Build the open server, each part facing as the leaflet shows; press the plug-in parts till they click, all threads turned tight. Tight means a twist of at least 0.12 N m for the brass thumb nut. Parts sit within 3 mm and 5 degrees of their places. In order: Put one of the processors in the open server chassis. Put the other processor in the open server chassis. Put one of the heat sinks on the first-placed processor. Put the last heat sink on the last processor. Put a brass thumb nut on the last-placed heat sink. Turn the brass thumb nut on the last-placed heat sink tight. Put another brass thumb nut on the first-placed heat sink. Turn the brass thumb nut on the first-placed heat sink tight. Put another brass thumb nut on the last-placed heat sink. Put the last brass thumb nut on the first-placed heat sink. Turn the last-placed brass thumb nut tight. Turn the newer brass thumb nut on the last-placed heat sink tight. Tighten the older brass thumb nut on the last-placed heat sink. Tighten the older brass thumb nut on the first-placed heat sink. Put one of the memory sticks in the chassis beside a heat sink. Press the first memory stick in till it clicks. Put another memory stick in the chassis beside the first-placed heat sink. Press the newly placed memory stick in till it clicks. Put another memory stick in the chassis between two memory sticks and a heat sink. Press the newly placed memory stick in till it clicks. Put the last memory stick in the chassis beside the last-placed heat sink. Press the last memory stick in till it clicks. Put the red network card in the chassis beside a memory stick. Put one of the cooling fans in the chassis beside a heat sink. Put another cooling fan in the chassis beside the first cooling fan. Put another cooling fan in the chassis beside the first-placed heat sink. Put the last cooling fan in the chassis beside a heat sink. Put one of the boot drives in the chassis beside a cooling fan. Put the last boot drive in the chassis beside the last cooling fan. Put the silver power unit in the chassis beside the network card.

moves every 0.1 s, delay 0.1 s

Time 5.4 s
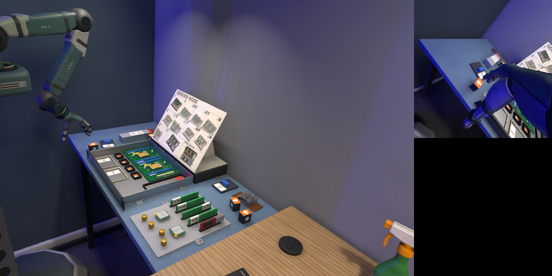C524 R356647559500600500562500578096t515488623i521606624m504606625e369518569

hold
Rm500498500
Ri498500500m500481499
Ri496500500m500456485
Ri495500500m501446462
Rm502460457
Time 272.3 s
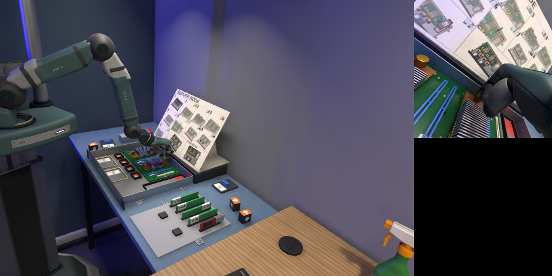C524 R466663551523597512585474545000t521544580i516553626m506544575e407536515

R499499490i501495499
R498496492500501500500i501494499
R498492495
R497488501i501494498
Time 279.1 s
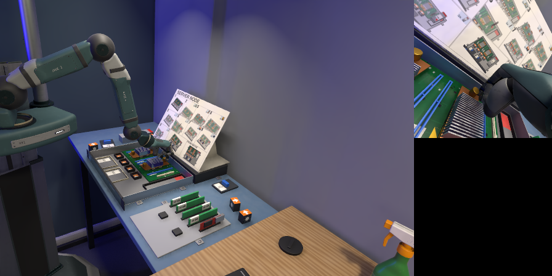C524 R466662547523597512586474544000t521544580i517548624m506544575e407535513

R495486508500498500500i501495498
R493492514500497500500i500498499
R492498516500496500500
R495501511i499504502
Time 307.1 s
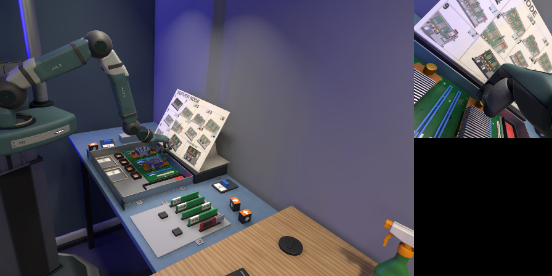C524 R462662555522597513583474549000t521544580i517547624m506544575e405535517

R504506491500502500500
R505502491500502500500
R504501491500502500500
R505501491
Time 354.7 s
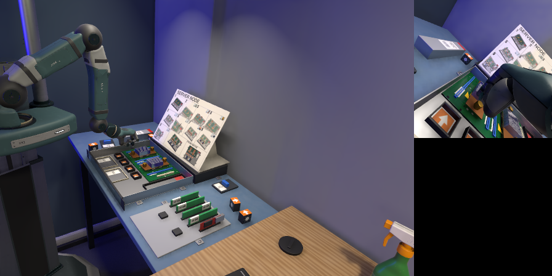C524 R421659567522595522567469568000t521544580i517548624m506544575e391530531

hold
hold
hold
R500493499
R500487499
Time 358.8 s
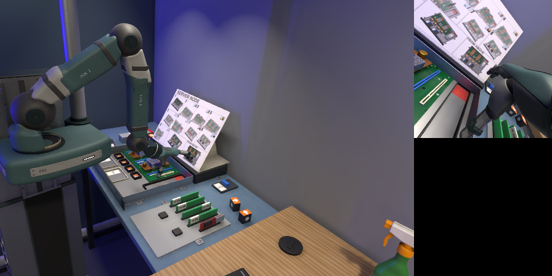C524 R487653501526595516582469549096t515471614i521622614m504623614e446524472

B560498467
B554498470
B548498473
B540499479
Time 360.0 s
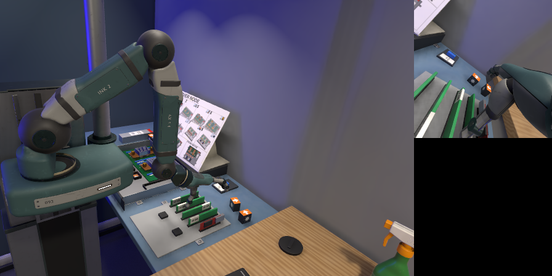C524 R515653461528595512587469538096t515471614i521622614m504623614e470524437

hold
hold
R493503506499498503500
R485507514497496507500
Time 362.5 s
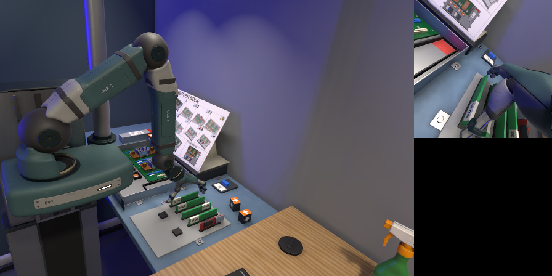C524 R495667479499600502583500556096t515471614i521622614m504623614e464527452

hold
hold
Rt500504503i500495504m500496504
Rt500505503
Ri500495504m500495504
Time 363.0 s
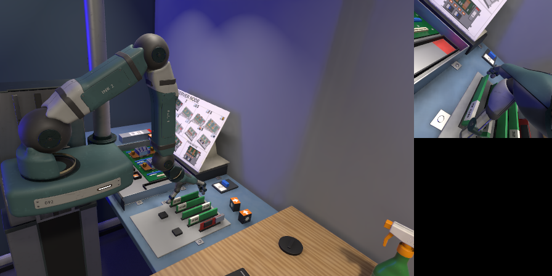C524 R495667479499600502583500556096t515472615i521620616m504621617e464527452

Rt500498498i500499501m500494504
Rt500500499i500496501m500498500
Rt500507503i500492503m500498500
Rt500514506i500489504m500497500
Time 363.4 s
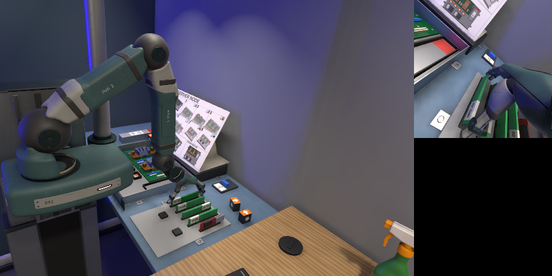C524 R495667479499600502583500556096t515473615i521616617m504616619e464527452

Rt500515506i500489504m500496500
Rt500515506i500487506m500495502
hold
Ri499486506
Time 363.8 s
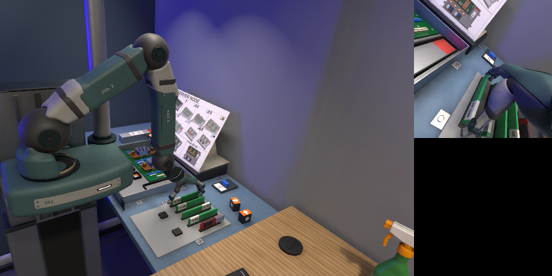C524 R495667479499600502583500556096t515477617i521617618m504611621e464527451

Ri499485505m500499500
hold
R500498500
R500494500
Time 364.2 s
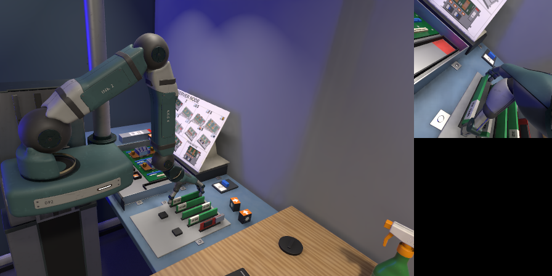C524 R495667479499600502583500556096t515478617i521617617m504609621e464527451

R500485500
R500475500t501511504i499484506
R500471500
R500473500
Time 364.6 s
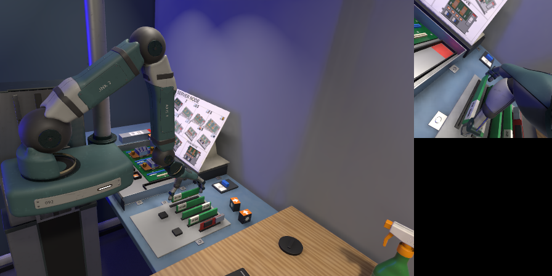C524 R495659479499600502583500556096t515478617i521617617m504609621e459519448

R500483500
hold
R500499500
hold
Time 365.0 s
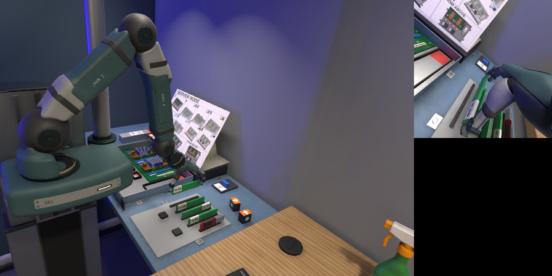C524 R495653479499600502583500556096t516478617i521617618m504609621e457515446

Rt500510503i499483506
hold
hold
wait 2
B496500500
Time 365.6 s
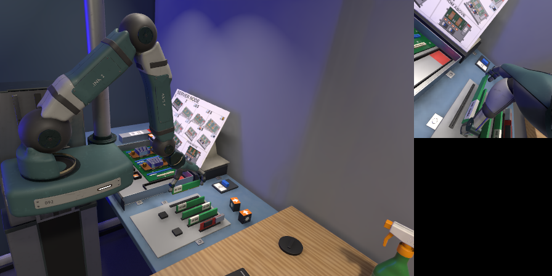C524 R495653479499600502583500556096t516478617i521617617m504609621e457515446

B488500500
B478500500
R498500502500500500500t499509503 B469500500
B461500500
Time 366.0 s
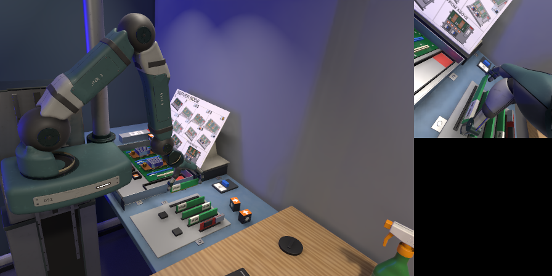C524 R490653486499600502583500556096t516478617i521617617m504609621e452515453

B454500500
B448500500
B442500500
R500499500 B437500500
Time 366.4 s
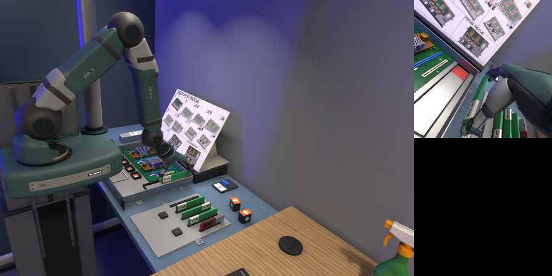C524 R479653501499600502583500556096t516478617i521617617m504609621e439515470

Rt499508502i499482506 B433500499
B431500499
B430500499
B430500500
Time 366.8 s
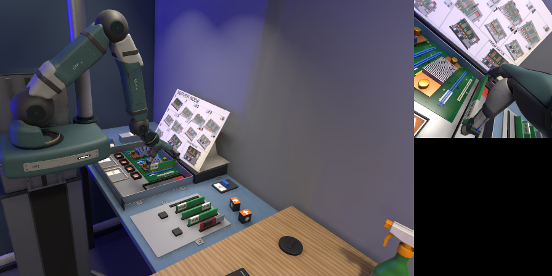C524 R459653527499600502583500556096t516479618i522618617m504609621e421515494

B430500500
B432500499
B435500499
B440500499
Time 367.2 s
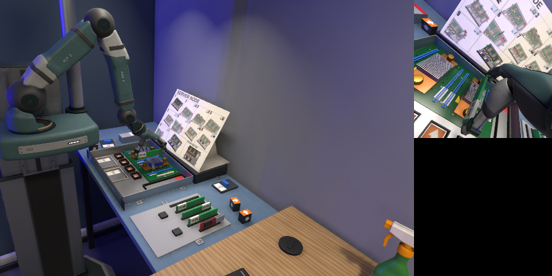C524 R444653548499600502583500556096t516479618i522618617m504609621e404515517

Rt499506502i499481507 B446500500
B452500500
B458500500
B466500500
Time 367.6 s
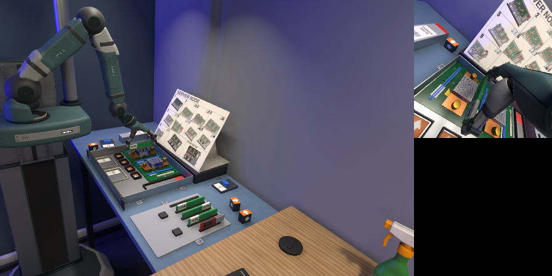C524 R431653566499600502583500556096t515479617i522618618m504609621e391515534

B475500500
B484500500
B492500500
Ri499480507
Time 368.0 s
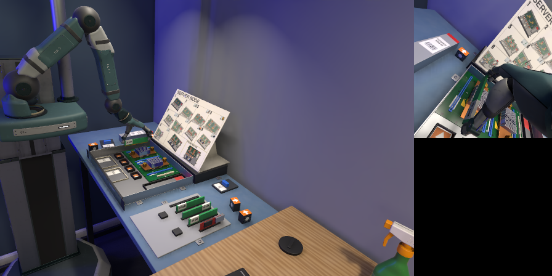C524 R425653574499600502583500556096t515479617i522618618m504609621e386515541

hold
hold
hold
R500506507
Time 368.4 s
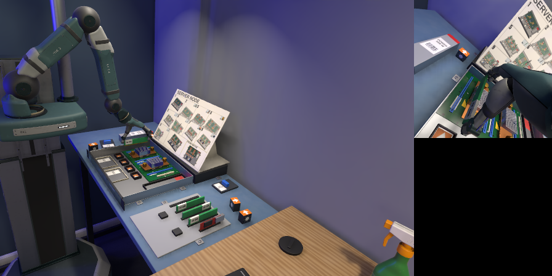C524 R425653574499600502583500556096t515479617i522617618m504609621e386515541

R501513514501500501500
R501517518502500501500
R501515517502500501500
R500509510
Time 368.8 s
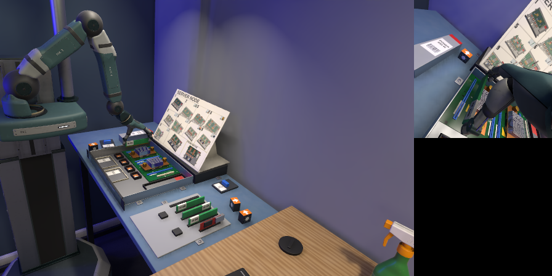C524 R426659580497600504583500556096t515479617i522617618m504609621e389521546

hold
hold
R500500500
hold
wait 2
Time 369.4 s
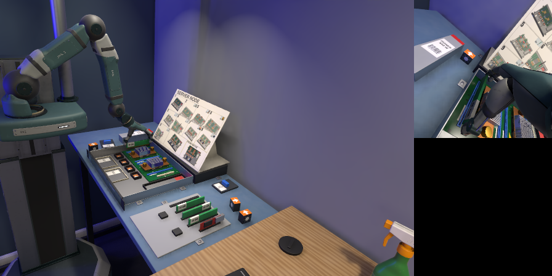C524 R426660581497600505583500556096t515479617i522617618m504609621e390522547

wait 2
R500502499500500499500
R500505499t501506502
R500505499
R500503500
R500504500
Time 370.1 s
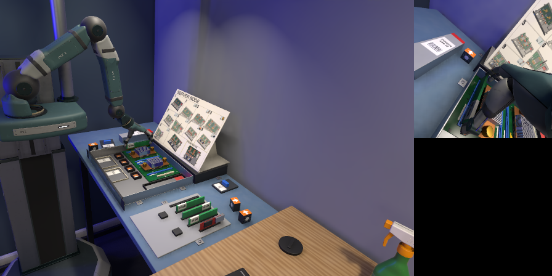C524 R426662581498600505583499556096t517478617i522617618m504609621e391524547

R500507500
R500509500
R500508500
R501505501497500503500
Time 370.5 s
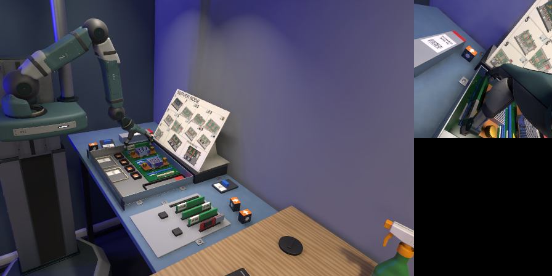C524 R426665581498600505583499556096t516478617i522617618m504609621e392527548

R502504501494500507500
hold
R501502500498500503500
hold
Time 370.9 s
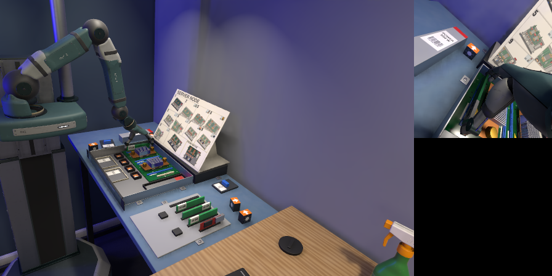C524 R426665581492600501582506556096t516478617i522617618m504609621e392526548

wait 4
Rt499507502
hold
hold
Rt498504502i499490504
Rt501500500i500500501
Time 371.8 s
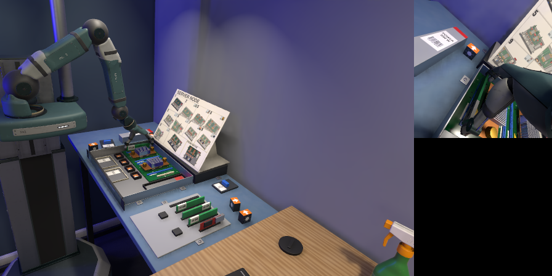C524 R426665581492600500583506556096t516478617i522617618m504609621e392526548

Rt501498499i500502499m500502499
R500502500499500501500t501496497i500503497m500505497
Rt500496497i500502497m500505497
Rt499498498i500502498
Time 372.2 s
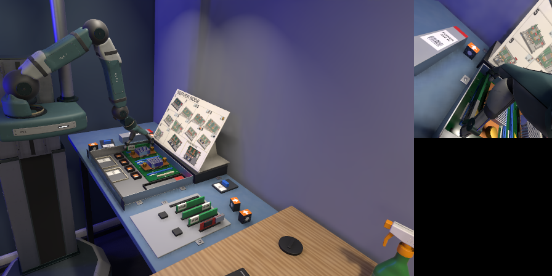C524 R426666581491600500582507556096t516474615i521621615m504613619e392526548

hold
Rt500501500
R501493500t501500500m500502499
R501481500
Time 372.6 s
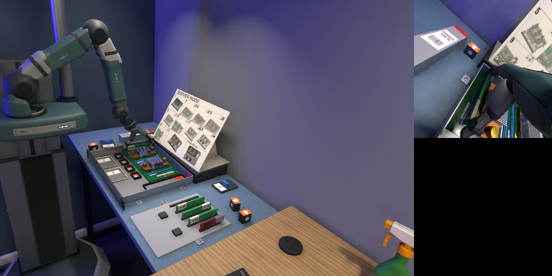C524 R426666581491600499582508556096t516474615i522622614m504614618e392526548

R494476494500499499500
R482481484499497498500i500502499
R475491477498495498500i500499500m500502499
R475501477497495498500t499500500m500504499
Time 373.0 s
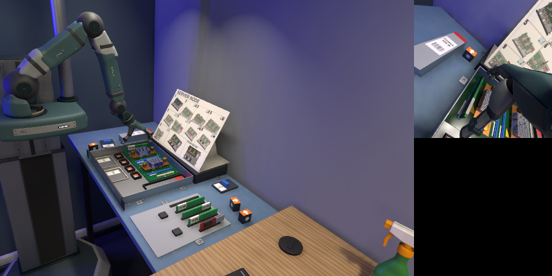C524 R421658577493600498581507558096t516473614i522623614m504616617e387518544

R481505483498497499500i500498501
R491503492m500503500
hold
Rm500501500
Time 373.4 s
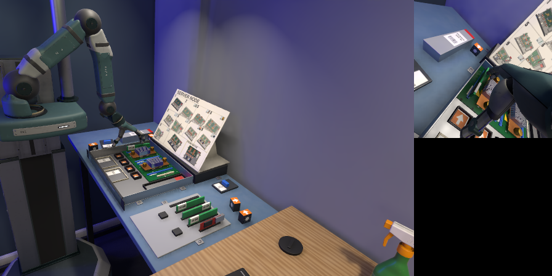C524 R415659571494600496579507561096t515473614i521620615m504621617e387517544

hold
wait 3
R499507500
R499514499
R499517499
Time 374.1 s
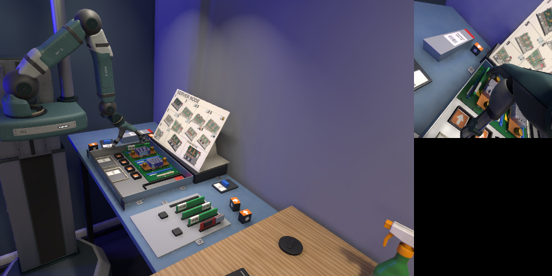C524 R415661571494600496579507561096t515473614i521620615m504621617e388520545

R498516498
R497519496
R499521497i499495503
R501518498i499491505
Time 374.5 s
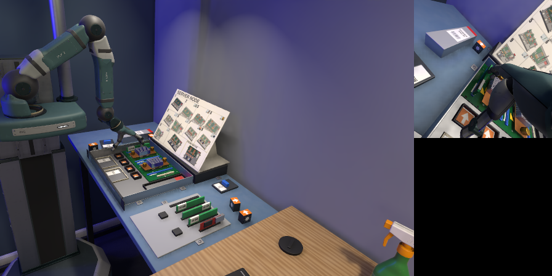C524 R414665571498600499579502561096t515473614i521628610m504621617e391525548

R501515497i500487508
Ri500484510
R502511497i501482511
R503502499i501479512
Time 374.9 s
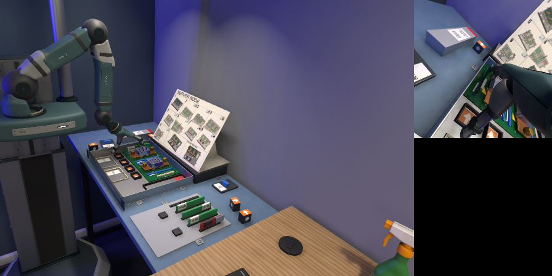C524 R414666571501600501579499561096t515473614i521630608m504621617e392526548

R504493500i501478512
R503487500i501479511
R501483499i500482508
R500488499
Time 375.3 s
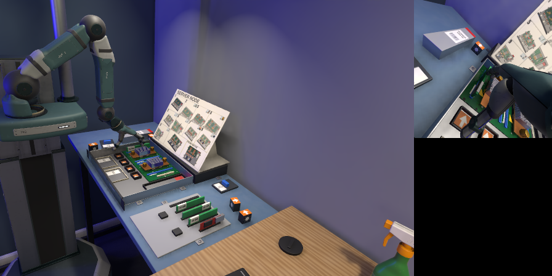C524 R415662571496600498579504561096t515474614i522612619m504621617e388519545

R501495500i500506498
Ri500513495
Ri500512495
Ri500507496
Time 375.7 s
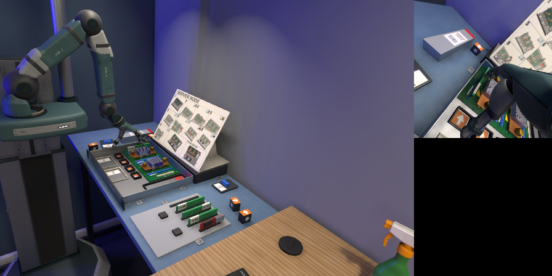C524 R415660571494600496579507561096t515474614i522616618m504621617e387518544

hold
hold
hold
hold
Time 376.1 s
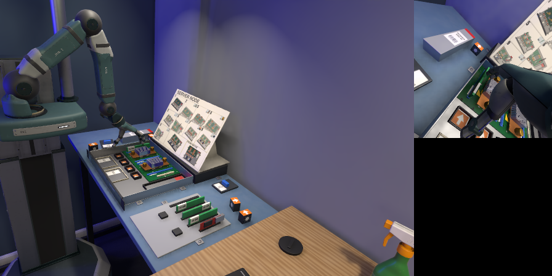C524 R415659571494600496579507561096t515474614i522620615m504621617e387518544

R501494501t500497498i500502498m500502498
R502489502
R502492502t500498499
hold
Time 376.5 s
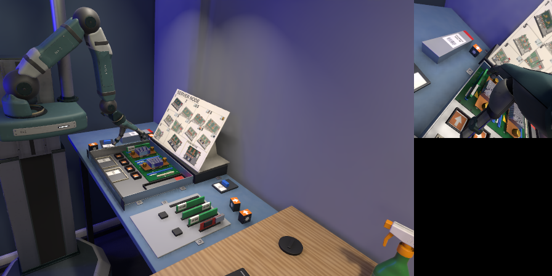C524 R416657572494600496579507561096t515471613i522622613m504622615e385516543

R500500500
hold
hold
hold
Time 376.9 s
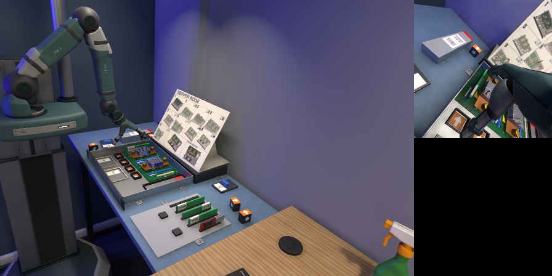C524 R416657572494600496579507561096t515471613i522622613m504623615e385516543

B502500500
B509500500
B518500500
B528500500
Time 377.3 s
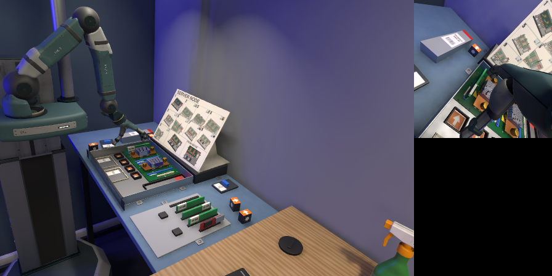C524 R418657569494600496579507561096t515471613i522622613m504623615e387516540

B538500500
B546500500
B553500500
B559500500
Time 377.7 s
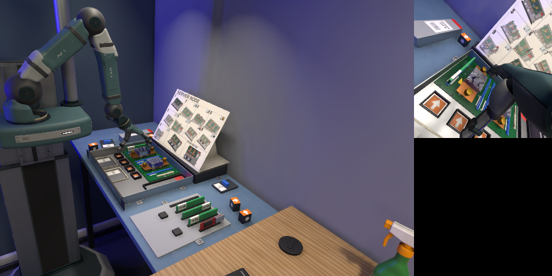C524 R431657551494600496579507561096t515471613i522622613m504623615e399516525

B564500500
B567500500
B569500500
B569500500
